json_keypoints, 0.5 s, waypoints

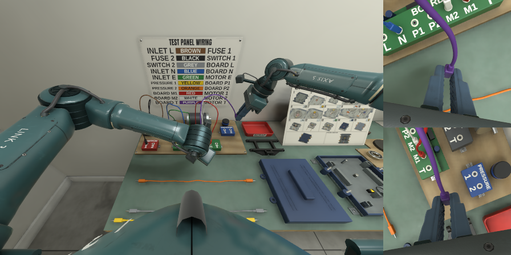R 539 -198 187, 10 32 -94, 98 -18 4, 10. L 410 -22 92, 41 -3 -91, -55 -81 -22, 10. Base. Head 0 43. Camera 112 0 520, 73 0 -68, 0 -100 0
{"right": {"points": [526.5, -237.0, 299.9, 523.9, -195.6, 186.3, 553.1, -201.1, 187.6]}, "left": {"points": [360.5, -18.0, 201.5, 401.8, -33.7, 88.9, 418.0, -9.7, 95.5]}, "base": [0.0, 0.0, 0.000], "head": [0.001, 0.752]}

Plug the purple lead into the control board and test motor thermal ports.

{"right": {"points": [569.7, -240.5, 240.1, 579.3, -164.9, 147.0, 598.7, -169.6, 147.2]}, "left": {"points": [395.9, -84.4, 184.5, 467.8, -113.2, 92.3, 474.2, -94.3, 93.5]}, "base": [0.1, 0.0, 0.000], "head": [0.000, 0.751]}
